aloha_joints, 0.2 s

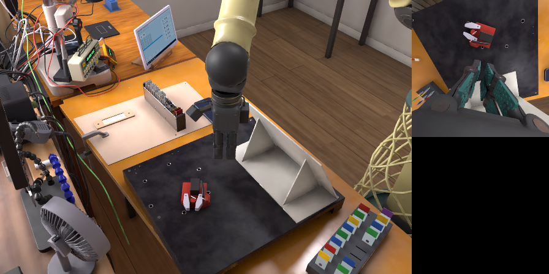R joints 138 34 23 107 -54 -53 78, 723 -288 201, -1 -1 -100, -65 -76 1, 12. Torso joints 605. Base. Camera 1157 195 824, -46 -59 -67, -78 62 -1
[2.407, 0.588, 0.408, 1.859, -0.949, -0.924, 1.353, 0.11, 0.605, 0.000, 0.000, 0.000]

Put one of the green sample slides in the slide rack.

[2.385, 0.504, 0.435, 1.849, -0.898, -0.885, 1.520, 0.11, 0.606, 0.000, 0.000, 0.000]
